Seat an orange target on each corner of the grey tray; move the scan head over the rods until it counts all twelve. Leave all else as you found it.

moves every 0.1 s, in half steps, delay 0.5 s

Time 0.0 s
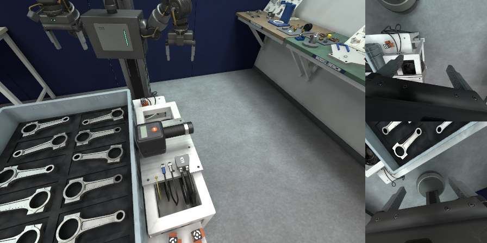C549 R375575423500600500400500503110e341509491 L497593436500600500600500498110e502516501

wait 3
Re496490496 Le506494498
R500502500e496484494 Le510490497
Re495478492 L500502500e514488495
Re495478492 Le514488495
Re493474491 Le514484495
Re493470489 Le516482493
Re493468487 Le518480493
Re493466485 Le519478491
Re493464484 Le519476491
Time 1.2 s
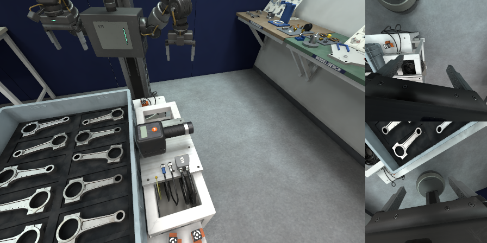C549 R376575423500600500400500503110e341506490 L497593436500600500600500498110e504515500

Re493462484 Le519476489
Re493464482 Le517476489
Re493466482 Le517476489
Re495466482 Le515476487
Re495466482 Le515476487
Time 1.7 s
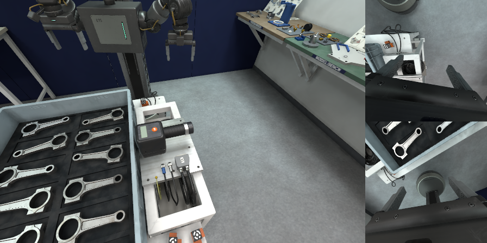C549 R376575423500600500400500503110e339499487 L497593436500600500600500498110e508510499

Re497466482 Le513476487
Re497468482 Le513476487
Re499468482 Le511476487
Re499470482 Le511476487
Re499470482 Le511476487
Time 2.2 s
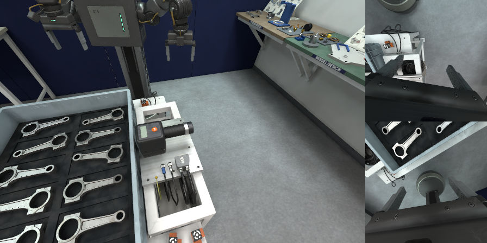C549 R375575423500600500400500503110e338491483 L497593436500600500600500498110e511504496

Re499470480 L500498502e511478487
R500498500e499474484 Le509480487
Re501480488 L498498500e507484490
Re501486492 Le505490492
hold
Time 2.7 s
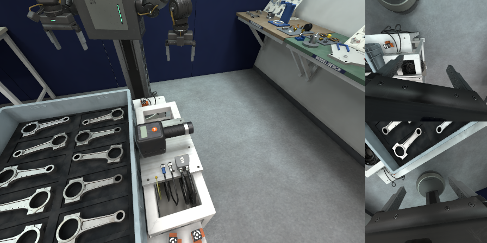C549 R375575423500600500400500503110e337483479 L497593436500600500600500498110e514498492

Re498492496 L500498500e502492498
hold
hold
hold
hold
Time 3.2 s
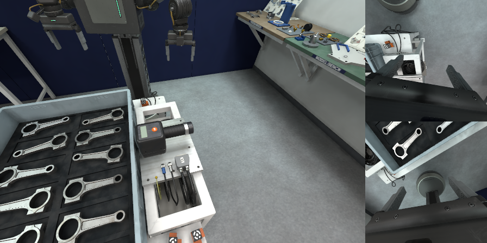C549 R376575423500600500400500503110e338478475 L497593436500600500600500498110e516494489

hold
B501500495
B503500483
B505500467
R494500498 L494498496 B507500451
B510499438
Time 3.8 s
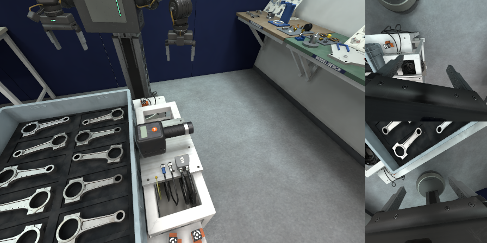C549 R375575423500600500400500503110e338477474 L497593436500600500600500498110e516493489

R492500499 B511499430
B511499428
L498500500 B511499430
B511499436
B509500446
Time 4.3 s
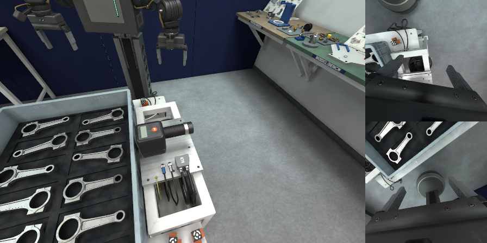C549 R362575423500600500401500513110e331477477 L484593423500600500599500488110e510493477

L502500502 B506500460
R504498500 L504498502 B503500477
L508498505 B505500495
L508498503 B515500516
R504500498 B530501537
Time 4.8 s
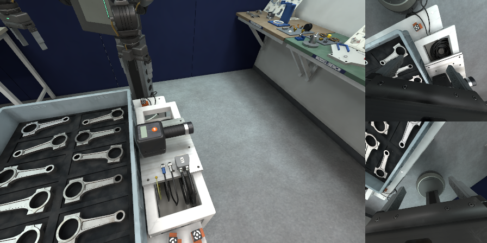C549 R329575428500600500407500537110e312477487 L447593397500600500593500464110e486493443

R503504490 L503506492 B542502552
L501508490 B548502557
L502504496 B546502553
B535501542
B519501524
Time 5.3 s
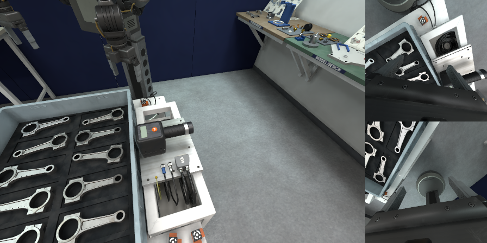C549 R324574426500600499408500539110e307477488 L442592393500600499592500461110e478493433

R497494512 L497492510 B505500512
L493492508 B499500516
L496496504 B499500531
B500500547
R508502495 L508506497 B500500560
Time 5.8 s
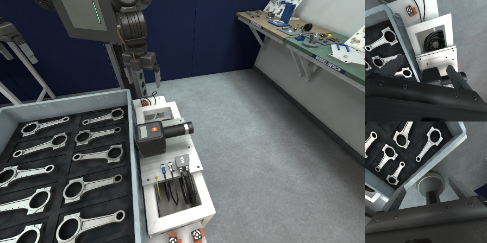C549 R339575395500600501403500523110e312477455 L461593383500600501598500478110e490493432

B500500569
L504498506 B499500574
B499500575
B499500573
B500500568
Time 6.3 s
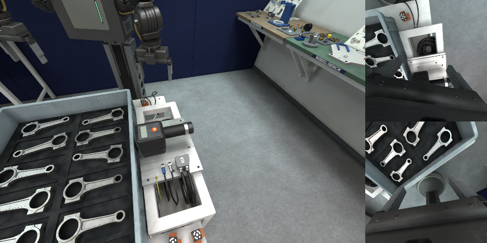C549 R352575392500600500401500512110e318477448 L474592393500600500599500488110e497493441

B500500558
L498500498 B500500546
B500500531
R494500500 L494496498 B500500515
R492500497 L494498496
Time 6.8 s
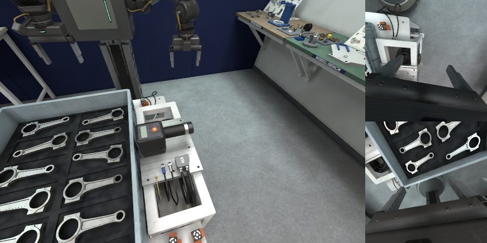C549 R388574391500600500401500486110e340477436 L505592424500600500599500515110e514493476

hold
hold
hold
hold
hold
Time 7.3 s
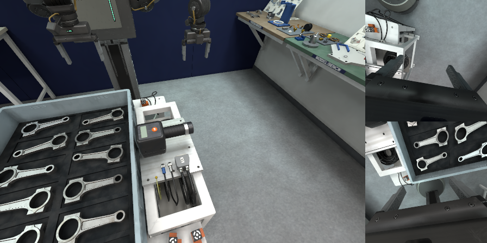C549 R404574393500600500403500474110e353477431 L516593441500600500596500527110e520493496

L500498500
L504496502498498500500
L512494505496496502500
L517492509494494504500
L523490512492494503500e510500535
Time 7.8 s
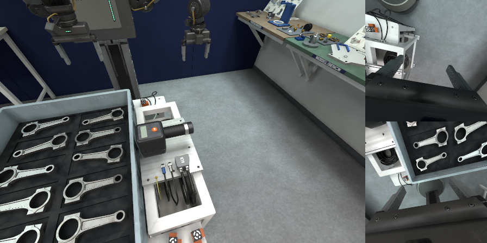C549 R403574393500600500403500474110e352477431 L516593440500600500596500527110e519493496

L525490514490492503500e511498543
L527488516490490505500e513502549
L529488520487490507500e518510557
L533490522485490507500e520514563
L533494522483488509500e521520570
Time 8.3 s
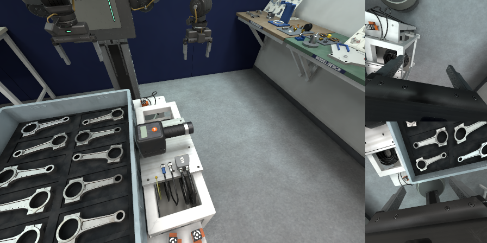C549 R403575393500600500403500474110e352477431 L518591441498600497596502529110e521494499

L531498522481486511500e521526574
L527500520481488513500e521534576
L523504520479488515500e523544578
L515510515477490516500e523554576
L509516509477490518500e523562572
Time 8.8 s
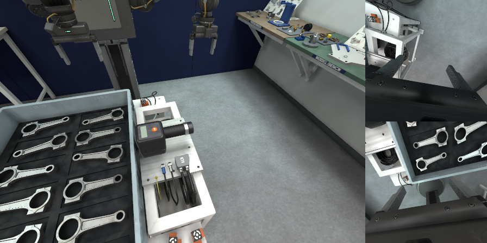C549 R403574393500600500403500474110e352477431 L525589445494599486593510536110e524495511

L500520502475492520500e522574566
L491524491474494522500e522584558
L479526483472498522500
L468526470470502524500
L455524457470504524500e517602521
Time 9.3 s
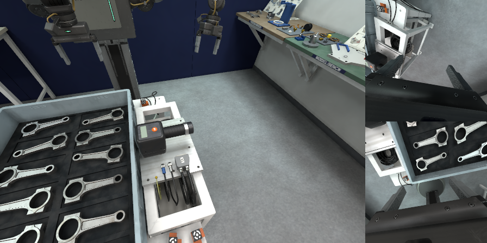C549 R403574393500600500403500474110e352477431 L531590450484594468587528541110e530504529

L442520444470508524500e516606503
L428514433470512524500e515608485
L417506424470516524500e512604471
L405494418468520524500e507594456
L397482415471524520500e504584438
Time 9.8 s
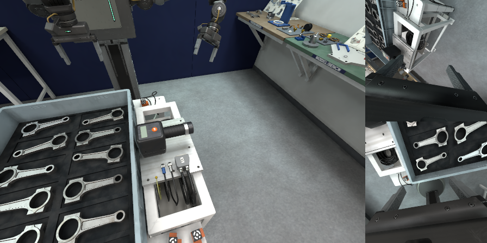C549 R403574393500600500403500474110e352477431 L527596446469580448578553534110e535524542

L385472414471528518500e503570420
L375466418473532514500e498562410
L365464425475536510500e495546397
L354464436478540507500e491530387
L345468450484544501500e486514381
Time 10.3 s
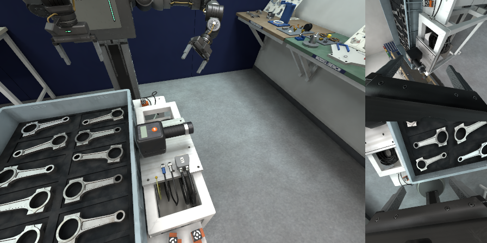C549 R403575393500600500403500474110e352477431 L508598429448557436568573509110e538549538

L342476467488546493500e480500376
L341486485493548484500e473484370
L349498504494550476500e466470373
L360504519496550470500e460456375
L380510528496548466500e456442381
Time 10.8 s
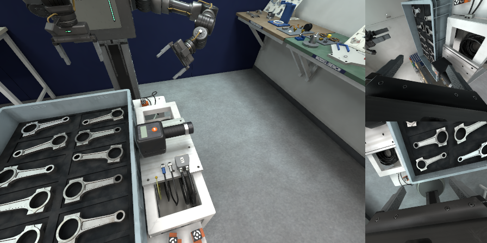C549 R403575393500600500403500474110e352477431 L476590411426538445558577475110e537562516

L402516534497546460500e451426391
L424518535495544456500e447416400
L443520536495540454500e446410412
L464520534493538453500e439404426
L484520531493534453500e440404440
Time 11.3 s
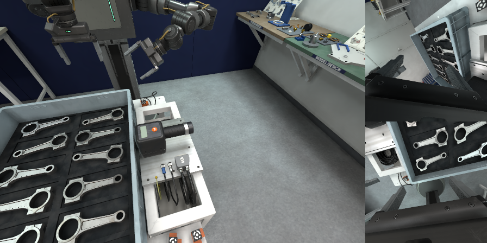C549 R403575393500600500403500474110e352477431 L440588410417550476554566448110e530558485

L500518526493530453500e437406450
L513514521493528451500e435408456
L523510516493524453500e438414466
L531506510493520455500e441418476
L538500507493516459500e445424484
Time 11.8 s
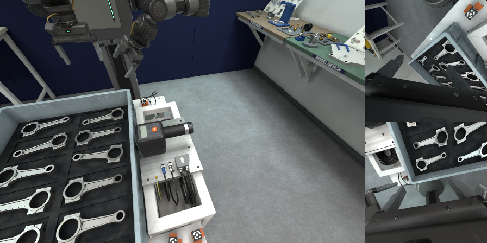C549 R403575393500600500403500474110e352476431 L425593418436577499553543427110e518539463

L538496505494514464500e449432489
L538494503494512468500e452440493
L536492500496510470500e456448495
L532492498496508476500e464456500
L526490500497506480500
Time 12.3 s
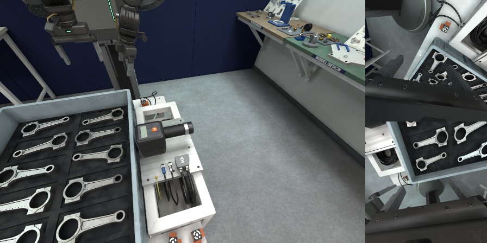C549 R403575393500600500403500474110e352477431 L430596422469595504549519415110e503518453

L520492499497504484500
L514494501499502490500
L508498499498502494500
hold
L500500500
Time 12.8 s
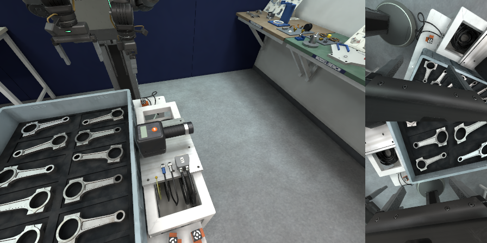C549 R403575393500600500403500474110e352477431 L438594422493600501544504410110e493504452

hold
hold
R476504494500510500460 L500516502500500500460
R449508487500520500460 L500534500500500500460
R419514477500530500460e428502465 L498556500500500500460
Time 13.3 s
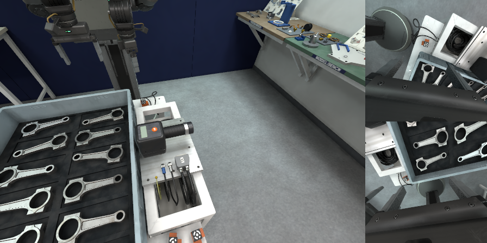C549 R403575393500600500403500474110e352477431 L441593422500600500542500409110e490501452

R402516471500536500460e405512450 L498570498500500500460e498542476
R386520468500542500460e386522440 L498582500500500500460
R378520466500546500464e374534439 L498588500500500500467
R374522466500548500500e369546443 L500592502
R374522466500550500500e371552453 L500594502
R374522466500550500500e380550468 L500594500
R376522466500548502500e385552476 L500590500
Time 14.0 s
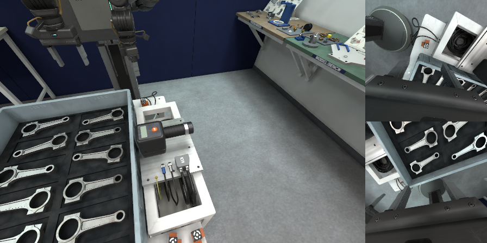C549 R390577389500600500400500491076e340477425 L441603422500600500542500409073e490507448

R372522465500548502500e387558482 L502584500
R374520466500548502500 L500570500
R374520466500548500500 L500552500
R376522466500548500500 L500534502
R376522468500548500500 L500516500
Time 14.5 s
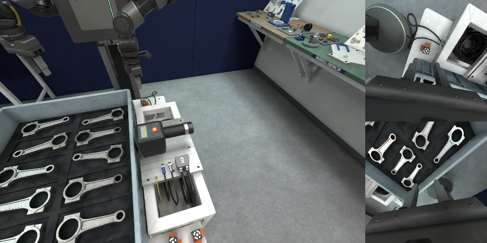C549 R360582381501600500405501531040e310487413 L440625422500600500542500409040e488522442

R374522466500548502500 L500506500
R374520466500548502500
R374520466500548502500
R376522466500548500500
R376522466500548500500e461526511
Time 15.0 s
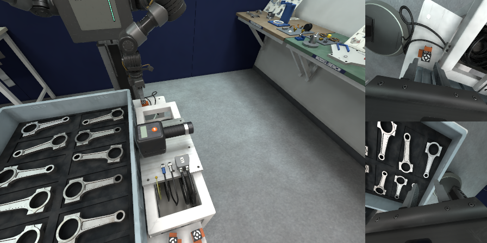C549 R330587373501600500424501565040e285498412 L441640422500600500542500409040e487535439

R376522466500548502500
R378520466500548502500
R390518469498544502500
R406516472498536502500
R431510479498526502500e495528492
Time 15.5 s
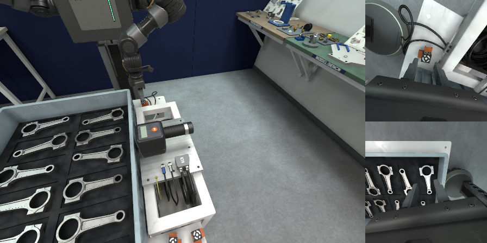C549 R300592364500600500456500590040e270506416 L441641422500600500542500409040e487535439

R455508487500518500500
R478502493
hold
hold
hold
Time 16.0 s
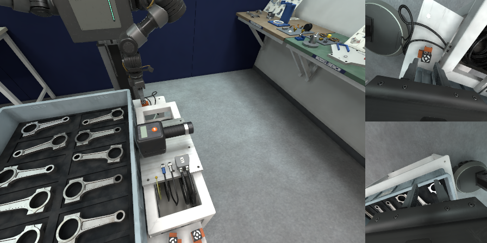C549 R272597357500600500492500600040e265513417 L440641422500600500542500409040e487535439

hold
R500500500
hold
hold
hold
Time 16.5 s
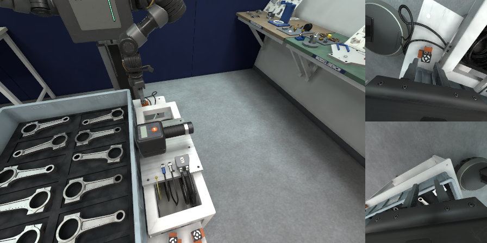C549 R266598355500600500500500600040e265516416 L441641422500600500542500409040e487535439

L500500500
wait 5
L502514500
L504528502
L504542504
L502546502
L502540500
L500530500
L500514500
hold
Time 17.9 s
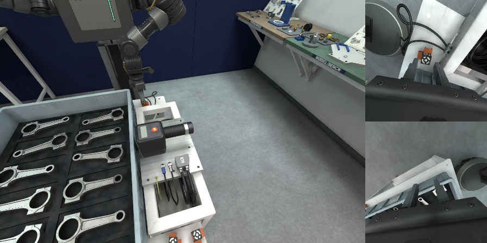C549 R266598355500600500500500600040e265516416 L441644422500600500542500409040e487537438

hold
L500500502500500500460
hold
L500500500
hold
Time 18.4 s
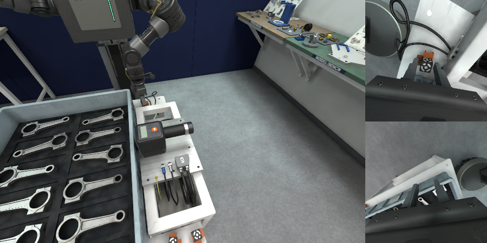C549 R266598355500600500500500600040e265516416 L441652422500600500542500409040e487544438

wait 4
R523500512 L500480500
R548500525 L500460500e502464502
R579498541 L500436500500502500500e504444504
R597498553 L502422502500504500500e505434508
R610498559 L502406502500512500500e509424515
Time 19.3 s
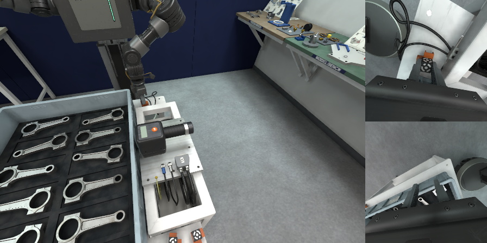C549 R266598355500600500500500600040e265516416 L441652422500600500542500409025e487544438

R616500562500498500500 L502396500500520500500e511416521
R620498562 L507392492500534500500e508414525
R622500564 L515394485502544500500e508414529
R622500564 L530408470502550500500
R624502564 L545420453500554500500
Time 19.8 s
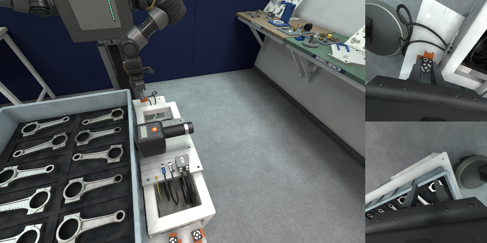C549 R279598362500600500500500600040e261514419 L441641422500600500541500409025e487535439

R622500562 L563438434500556500500
R624500562502498498500e568480466 L573450423500556500500
R624500564e580476465 L571460425500550500500
R620500564502498500500 L562468436498544500500
R608500559 L545476453498532500500
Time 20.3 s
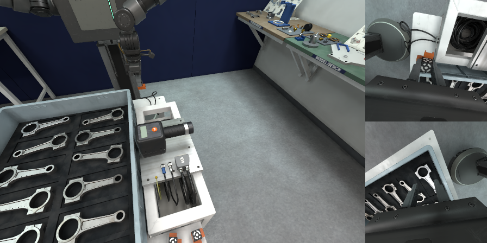C549 R307598376499600499499501600040e265512417 L444617419500600500513500401025e490515445

R593502550 L530486470498522498500e500506498
R570500537 L513492483
R546500525 L504498494
R523500512 L500498498500500500500
hold
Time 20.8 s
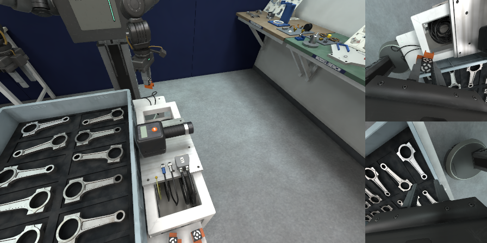C549 R336598391499600499498501600040e282507409 L459605403499600500471500404025e492508449

R502500500
hold
hold
hold
hold
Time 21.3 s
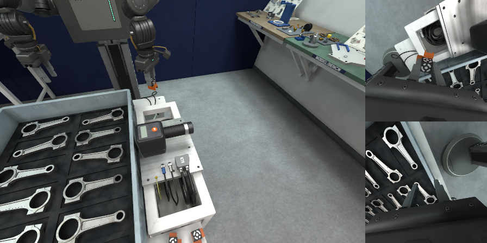C549 R351598399499600500498500600040e295505405 L463603399500600500462500408025e492509449

B500500496
B500500488
B500500478
R496500502 L496500500 B500500468
B500500460
B500500452
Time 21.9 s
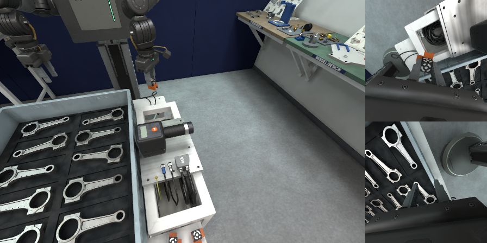C549 R352598399500600500498500600040e295505405 L463603399500600500462500408025e492509449

L498498500 B500500445
B500500438
R498500500 L498498500 B500500431
B500500427
B500500422
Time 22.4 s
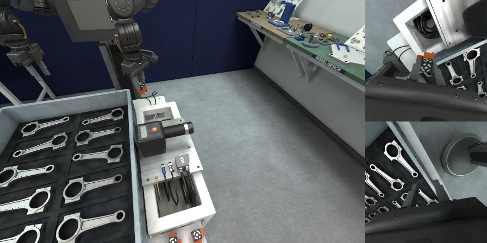C549 R339598403499600500508500600040e285505413 L450603391500600500453500412025e485509439

L498500502 B500500419
L500500502500502500500 B500500415
B500500413
L498498500 B500500414
B500500414
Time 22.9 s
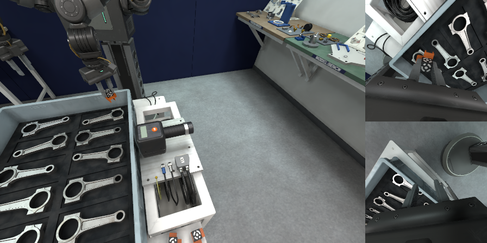C549 R311598415500600500531500595040e262506436 L416603377500600500433500426025e463509417

B500500417
R502498502 B500500417
B500500422
B500500426
L502500500 B500500432
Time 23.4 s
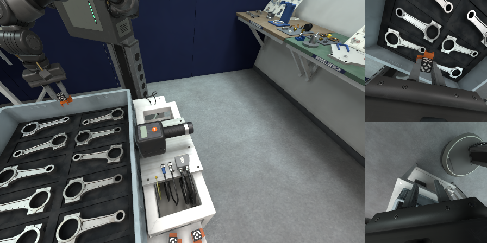C549 R282598440500600500559500581040e242506475 L370603372500600500413500450025e427509396

B500500437
R502500498 B500500445
L502500500 B500500454
B500500461
L504500498 B500500470
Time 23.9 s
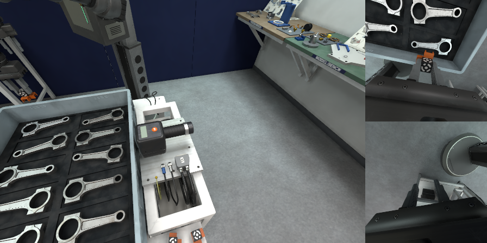C549 R263598470500600500579500562040e234506515 L328603380500600500403500476025e389509387

B500500479
L502498498500498500500 B500500488
R502498496 L502498498
hold
hold
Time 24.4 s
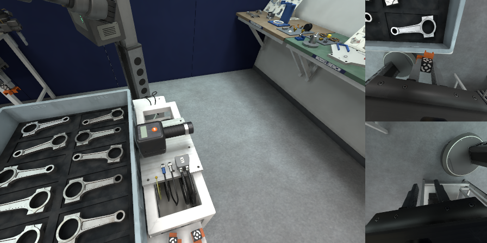C549 R255598490500600500588500547040e235506542 L304603390500600500400500494025e363509387

R500500500
hold
hold
L483510489500494500500
L463524478500486500500
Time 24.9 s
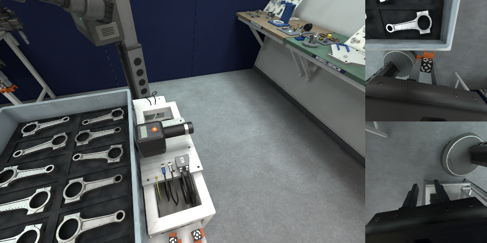C549 R255598494500600500590500544040e236505547 L301603392500600500400500496025e358509387

L442538466500480500500
L430546461500476500500
L432546461498478502500
L442544466498480502500e446560524
L462534475498486502500e463548518
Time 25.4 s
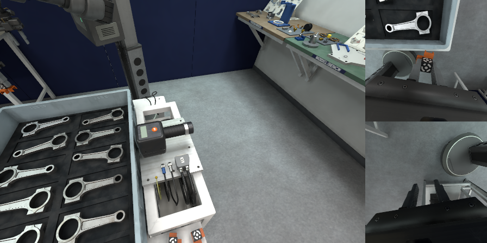C549 R255598494500600500590500544040e236506547 L299604391500600500400500493025e357509387

L479524485500490500500e477536511
L490512493
hold
hold
hold
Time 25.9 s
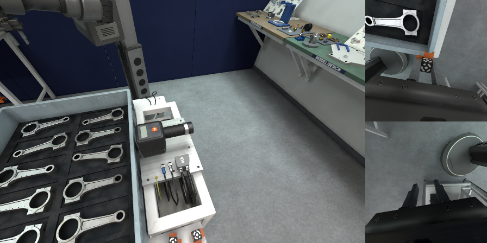C549 R254598494500600500590500544040e236505547 L284614383500600500403500476025e344521393

hold
L500508500
L500518500
L500530502498500502500
L500534502
L500534502
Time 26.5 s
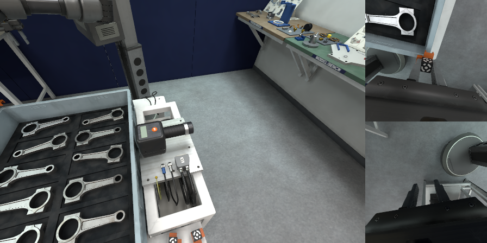C549 R254598494500600500590500544040e236505547 L283616382500600500404500473025e340526394

L500528500
L498522500
L498514498
hold
hold
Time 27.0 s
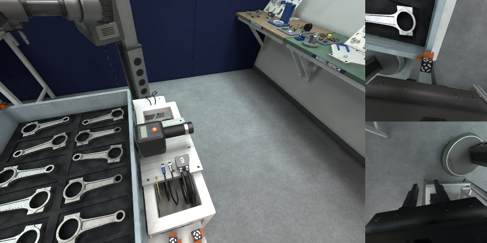C549 R254598494500600500590500544040e236505547 L282621382500600499404499474025e340529394

hold
L498506500500502500522
hold
hold
hold
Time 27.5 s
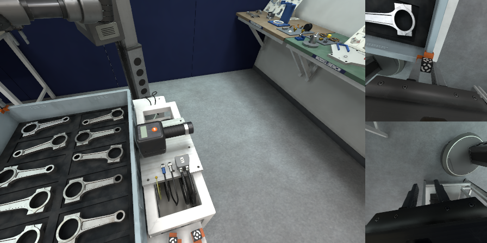C549 R255598494500600500590500544040e236505547 L283625382500600500404500473025e339532394

hold
L502498500
L502494500
L500480500
L500462498
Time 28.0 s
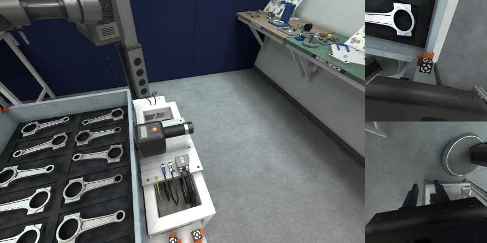C549 R254598494500600500590500544040e236506547 L282626382500600500403500474047e339533394

L508442497500498500500
L518434493
L539436483500496500500
L560446472500496500500
L587462460502494500500e582460449
